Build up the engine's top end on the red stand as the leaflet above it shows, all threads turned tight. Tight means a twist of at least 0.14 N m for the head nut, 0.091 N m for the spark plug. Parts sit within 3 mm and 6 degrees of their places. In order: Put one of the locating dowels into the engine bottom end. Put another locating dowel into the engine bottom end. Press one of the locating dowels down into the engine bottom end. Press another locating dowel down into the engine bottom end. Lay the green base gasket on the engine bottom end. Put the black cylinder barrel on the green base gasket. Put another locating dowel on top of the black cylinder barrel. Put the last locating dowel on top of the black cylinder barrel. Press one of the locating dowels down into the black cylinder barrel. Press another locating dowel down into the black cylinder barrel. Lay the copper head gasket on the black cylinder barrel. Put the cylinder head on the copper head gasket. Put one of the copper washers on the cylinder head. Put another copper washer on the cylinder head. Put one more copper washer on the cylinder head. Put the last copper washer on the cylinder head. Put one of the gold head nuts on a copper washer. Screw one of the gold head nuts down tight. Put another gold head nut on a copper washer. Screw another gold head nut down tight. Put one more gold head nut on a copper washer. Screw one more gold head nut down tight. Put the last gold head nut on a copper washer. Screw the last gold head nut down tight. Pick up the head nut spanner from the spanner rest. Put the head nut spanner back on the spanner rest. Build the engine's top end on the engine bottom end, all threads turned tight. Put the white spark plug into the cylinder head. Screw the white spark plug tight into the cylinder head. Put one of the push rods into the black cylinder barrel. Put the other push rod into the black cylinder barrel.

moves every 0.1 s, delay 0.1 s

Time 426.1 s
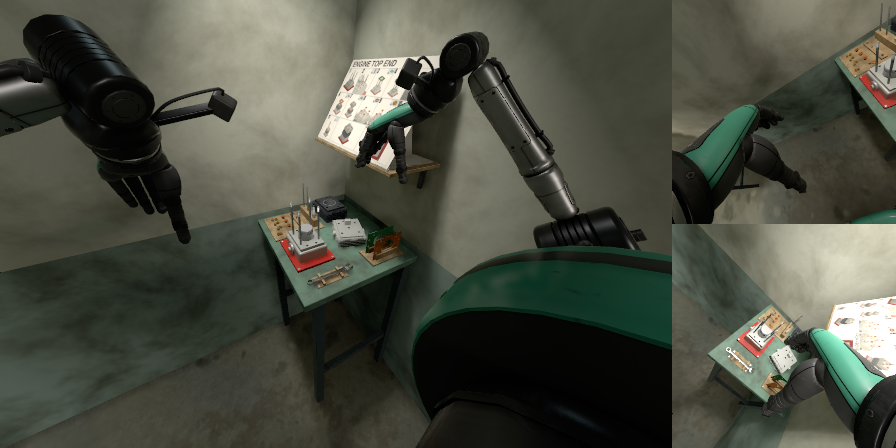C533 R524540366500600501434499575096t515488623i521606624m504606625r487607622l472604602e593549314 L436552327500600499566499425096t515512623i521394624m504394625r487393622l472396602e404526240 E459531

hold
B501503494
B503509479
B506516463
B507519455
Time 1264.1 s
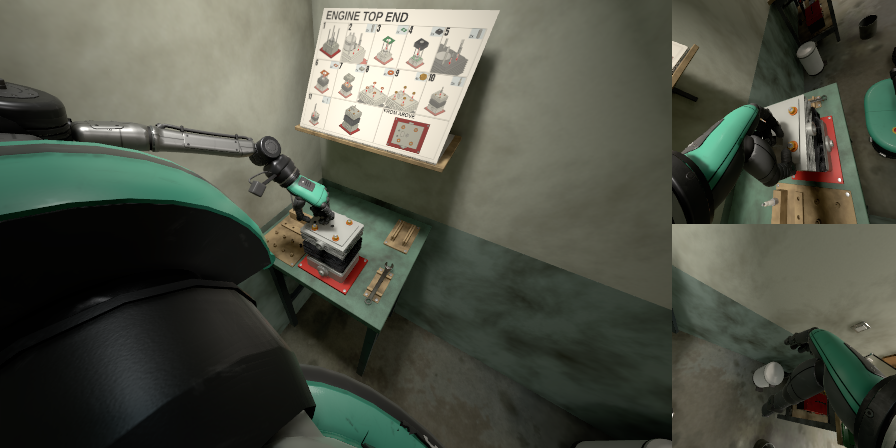C545 R644536223501600500568499573096t515488623i521606624m504606625r487607622l472604602e601550154 L484610358499600499401500515010t517471606i518435608m506457574r490460566l479461559e404527315 E543545

L500503501500498500500
L500506501
L500507500
L500508500
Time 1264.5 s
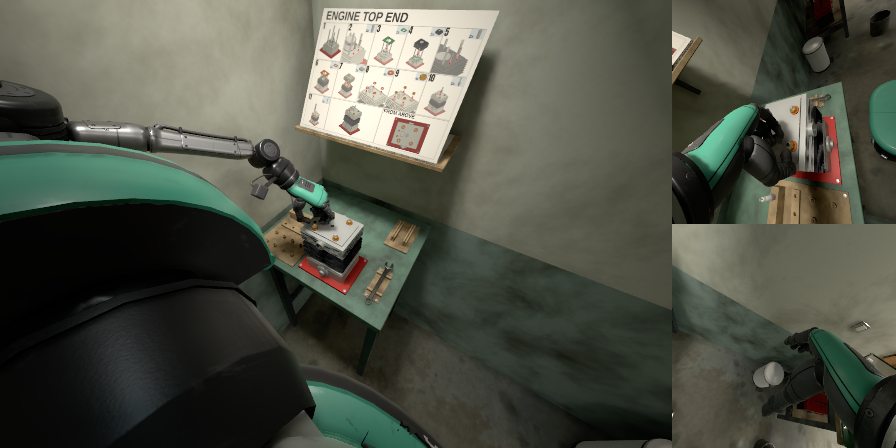C545 R644536223501600500568499573096t515488623i521606624m504606625r487607622l472604602e601550154 L484611358499600499401500510010t517471606i518435608m506457574r490460566l479461559e404527315 E543545

L499508500
L499507500
L499505499t500497500i500503500
Lt500495500i500505500
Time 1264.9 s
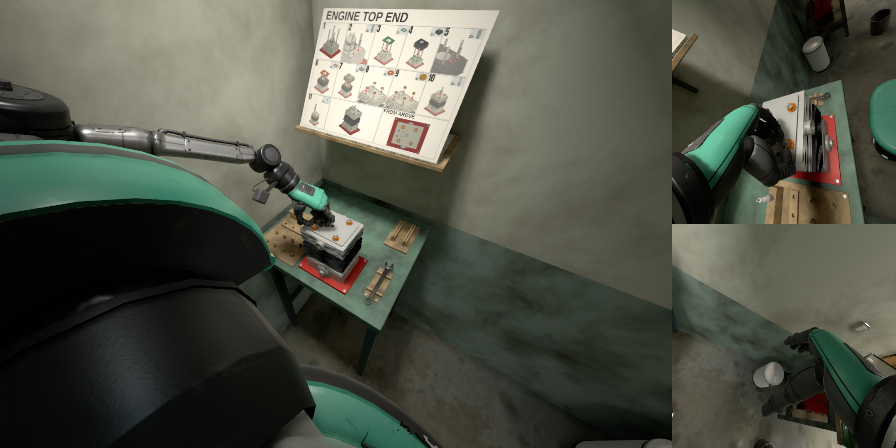C545 R644536223501600500568499573096t515488623i521606624m504606625r487607622l472604602e601550154 L484614358500600499401500510010t517471606i518435608m506457574r490460566l479461559e404527316 E543545

hold
Lt500497500i501505500
Li501505500
Lt500503500i500505500
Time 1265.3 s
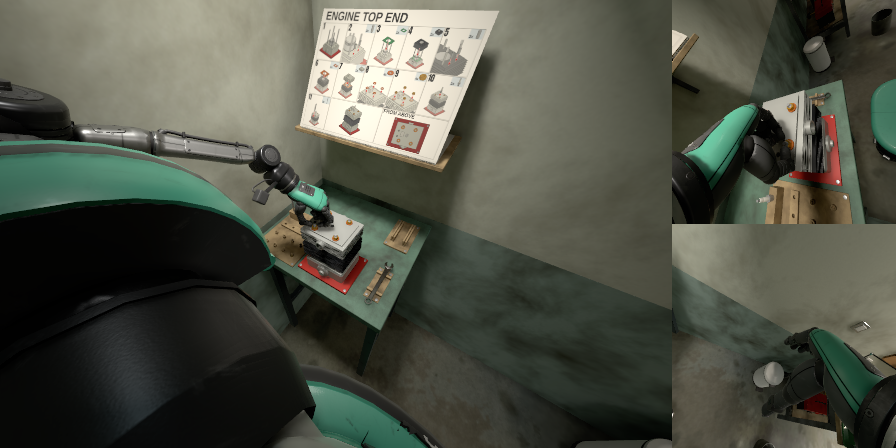C545 R644536223501600500568499573096t515488623i521606624m504606625r487607622l472604602e601550154 L484614358501600500400501510003t517467607i518441608m506457574r490460566l479461559e404527316 E543545

Li500505500
Lt501491495i502509494m500500499r500500499l500500499
Lt502479489i504517487m500500497r500500497l500500497
Lt504473483i506523480m500500497l501500497
Lm500500497r500500497l501499497
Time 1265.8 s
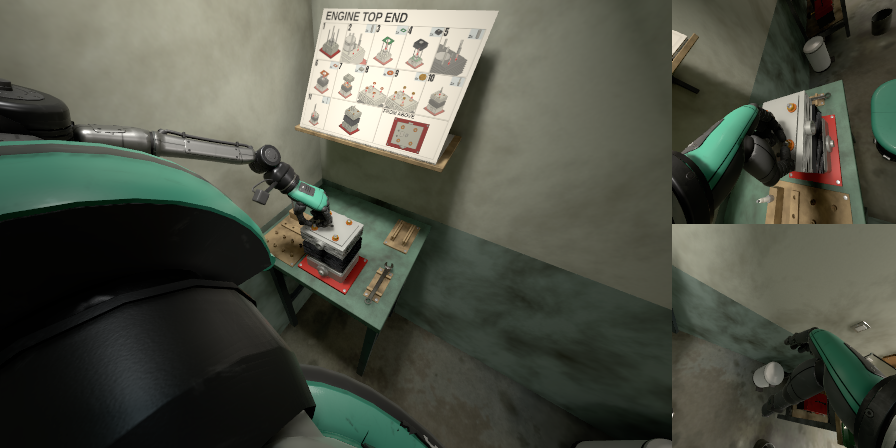C545 R644536223501600500568499573096t515488623i521606624m504606625r487607622l472604602e601550154 L484614358500600500400500510002t518467606i519444609m507457573r491460565l478461558e404527316 E543545

L500505500t504473482i506525479m500500497r500500497l501499498
Lm500500497l500499498
L501505499t504473481m500500497r500500497l500500498
hold
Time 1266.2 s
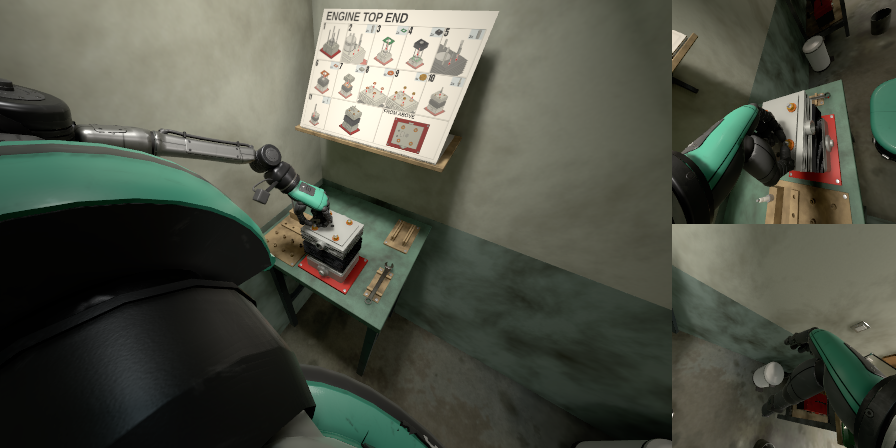C545 R644536223501600500568499573096t515488623i521606624m504606625r487607622l472604602e601550154 L484614358500600500401500510001t517466606i519443609m507456569r491460561l479460555e404528316 E543545

L502505499i506526478m500500497r499500497l500499498
L503505499
L503505499500506500500
L503505499499511500500m500500497r500499499l500499498
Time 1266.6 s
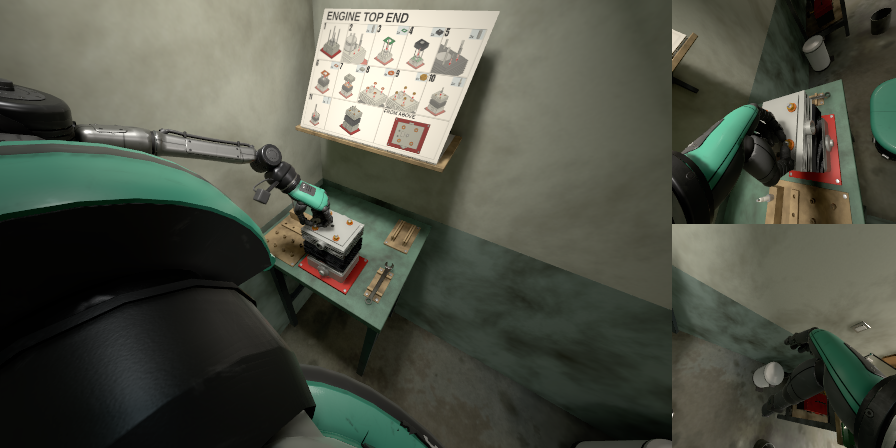C545 R644536223501600500568499573096t515488623i521606624m504606625r487607622l472604602e601550154 L484614358500600500400500510001t518466607i519443609m507456566r490460558l478459552e405528316 E543545

L504505498499514500500
L504505498499513500500
L504505498500512500500m500499499r500498499
L503505497500512500500
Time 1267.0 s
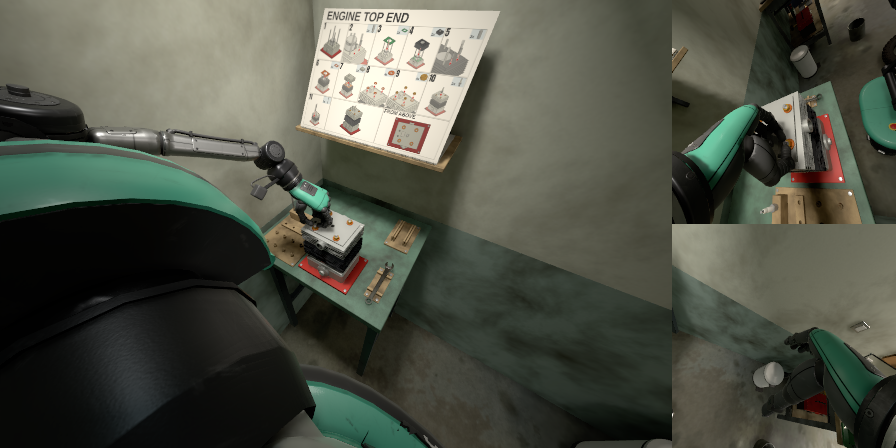C545 R644536223501600500568499573096t515488623i521606624m504606625r487607622l472604602e601550154 L484614358500600499403500526001t519466606i518443609m507456563r490459557l478458551e406530318 E543545

L503505497500511500500
L503505497499510500500
L503505497499509501500t502476483
L503505497499509501500
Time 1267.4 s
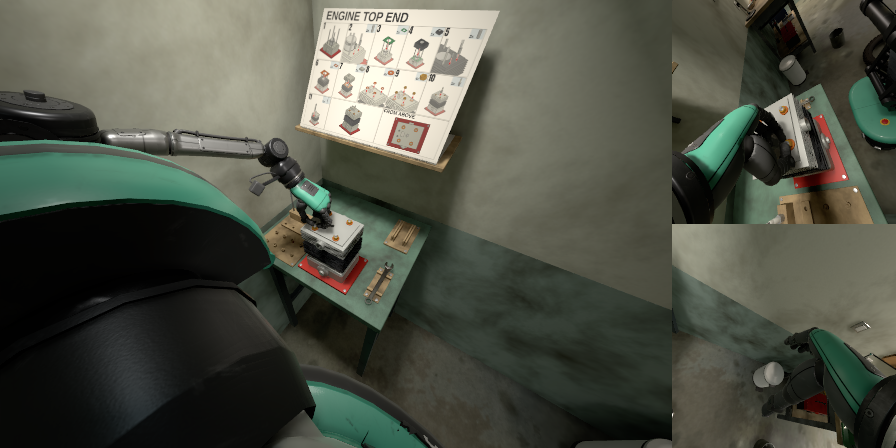C545 R644536223501600500568499573096t515488623i521606624m504606625r487607622l472604602e601550154 L484614358500600500408500539000t520464605i518444609m507455562r490457556l478458550e407532320 E543545

L502505496500508501500
L502505496500507500500
hold
hold
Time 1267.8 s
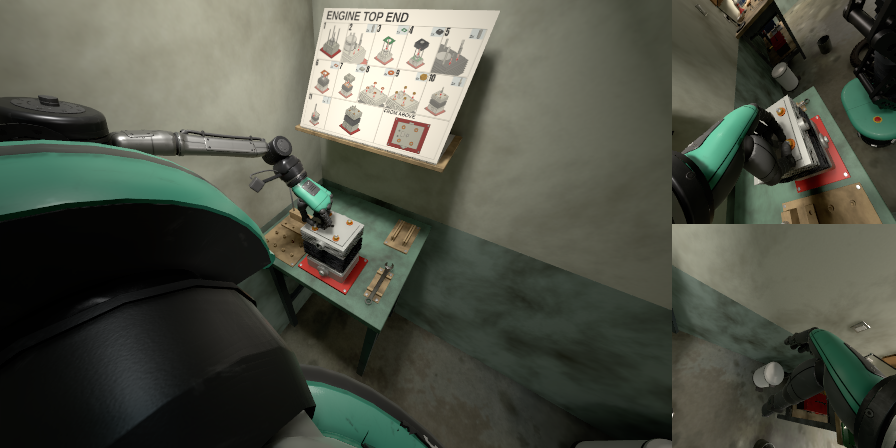C545 R644536223501600500568499573096t515488623i521606624m504606625r487607622l472604602e601550154 L485614358500600500412500548000t521464605i518444609m507455562r490457556l478458550e409534321 E543545

hold
hold
Lt500476483
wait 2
L500505497
L498505498t500481488i505520485
Lt500493497i502508496
L498505498t500501500i500499500
